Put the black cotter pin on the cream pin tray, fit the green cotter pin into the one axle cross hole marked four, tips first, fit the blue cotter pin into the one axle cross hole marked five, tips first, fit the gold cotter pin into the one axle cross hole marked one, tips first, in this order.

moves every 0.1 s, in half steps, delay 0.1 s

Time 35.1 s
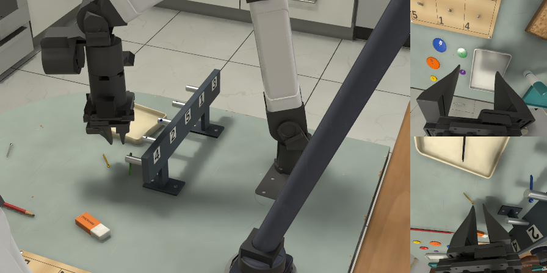C535 R456669490503599490600497499018 L392654391502600500454501411075

R479522482516492488500
R489526490
R500528496505498497500
R502520499
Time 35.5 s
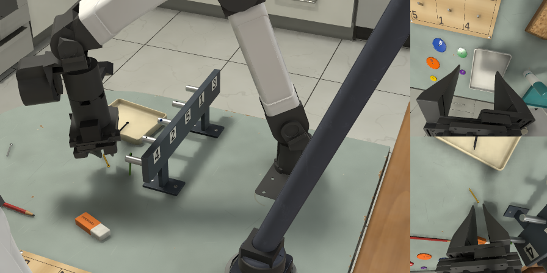C535 R453673487511599500599489505018 L392654391502600500454501411075

hold
hold
hold
R498514501500500496500
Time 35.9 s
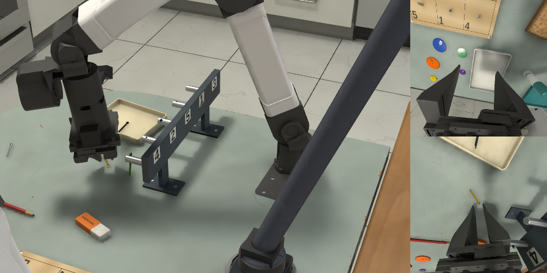C535 R452674487510599501599490505018 L392654391502600500454501411075

R494520501498500497500
R498524501498500497500
R502524503498500497500
R505524504
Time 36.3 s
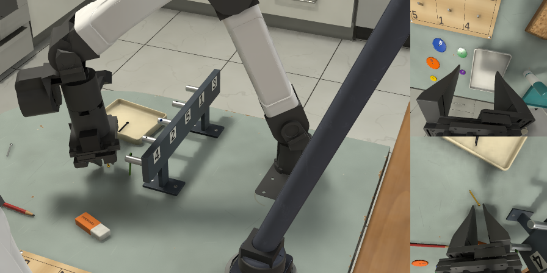C535 R452676487512599500599488505018 L392654391502600500454501411075

R507526503
hold
R508520502
hold
hold
R508520502500500496482
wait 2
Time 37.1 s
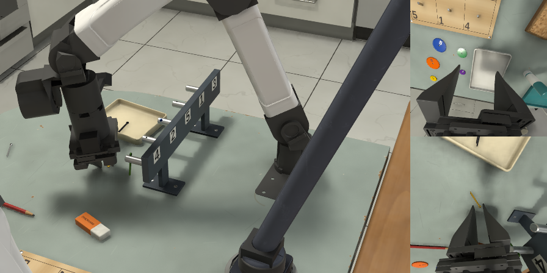C535 R452678487512599500599488505018 L392654391502600500454501411075

hold
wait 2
R511518503500500496513
hold
hold
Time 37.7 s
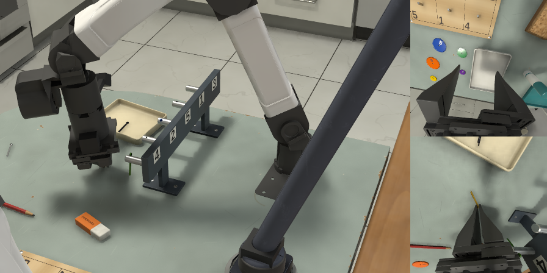C535 R452678487512599500599488505010 L392654391502600500454501411075

hold
R498508501500492500500
R488486500501476502500
R484474501502472503500
